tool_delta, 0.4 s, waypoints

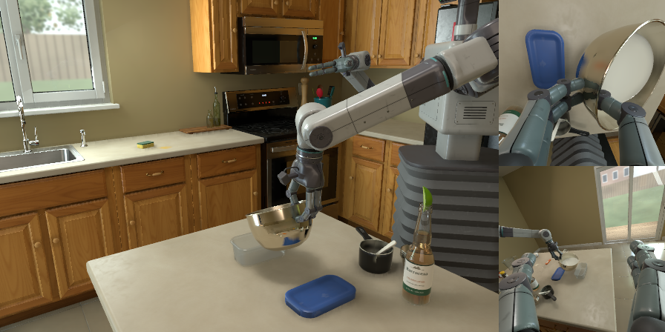R 291 36 1442, -67 8 -74, -72 17 68, 126, tips 0 -75 146, 12 74 147, -12 74 147. L 119 367 857, -8 99 14, -54 -16 83, 0, tips 0 13 144, 12 -4 144, -12 -3 145. Camera 553, 0 27 96, 100 2 0

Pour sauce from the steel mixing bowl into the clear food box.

R500499500500500500500 L511492497501501501500t500477488i500524486m500522487
